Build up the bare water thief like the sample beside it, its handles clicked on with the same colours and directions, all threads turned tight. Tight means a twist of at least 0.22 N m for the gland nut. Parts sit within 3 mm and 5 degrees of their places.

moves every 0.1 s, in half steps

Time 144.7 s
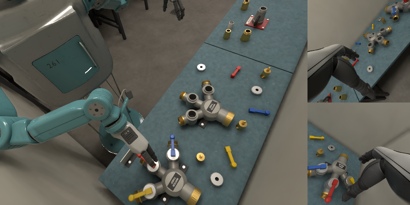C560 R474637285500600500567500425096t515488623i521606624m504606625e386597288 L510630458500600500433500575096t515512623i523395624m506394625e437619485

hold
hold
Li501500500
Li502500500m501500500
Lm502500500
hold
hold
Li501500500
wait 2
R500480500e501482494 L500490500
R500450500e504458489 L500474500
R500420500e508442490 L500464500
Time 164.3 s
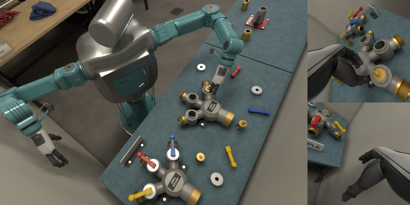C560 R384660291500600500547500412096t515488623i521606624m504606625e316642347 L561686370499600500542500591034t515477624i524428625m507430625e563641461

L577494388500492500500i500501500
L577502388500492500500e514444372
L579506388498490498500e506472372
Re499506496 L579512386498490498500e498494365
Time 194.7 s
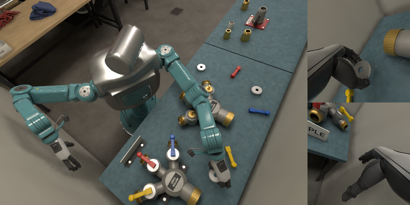C560 R383686291500600500547500412096t515488623i521606624m504606625e318652358 L544699267500600497454503589050t515486624i524421625m506421625e534678358

hold
hold
hold
hold
L500498500e513486505
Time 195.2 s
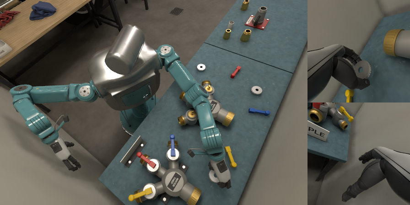C560 R383686291500600500547500412096t515488623i521606624m504606625e318652358 L544699267500600497454503589050t515486624i524421625m506421625e533678358

Le521474510
Le523468511
L500500500e519468512
Le517466511
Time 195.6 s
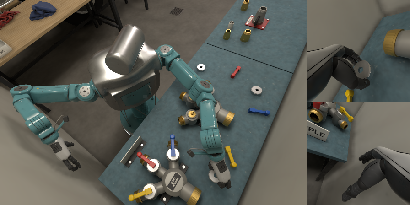C560 R383686291500600500547500412096t515488623i521606624m504606625e318652358 L544699267501600497454503589050t515486624i524421625m506421625e538672360

Le514464509
Le512464509
Le508464508
R500500500 Le504464507
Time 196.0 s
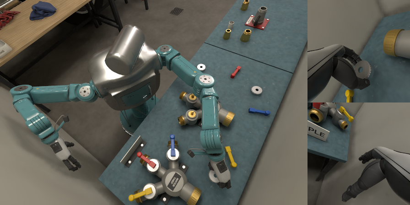C560 R383686291500600500547500412096t515488623i521606624m504606625e318652358 L544699267501600497454503589050t515486624i524421625m506421625e540665362

Le501464506
Le499464506
Le497464505
Le495466503
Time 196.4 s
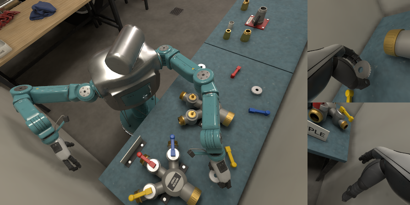C560 R384686291500600500547501412096t515488623i521606624m504606625e318652358 L544699267501600497454503589050t515486624i524421625m506421625e540657363

hold
hold
hold
L500474500
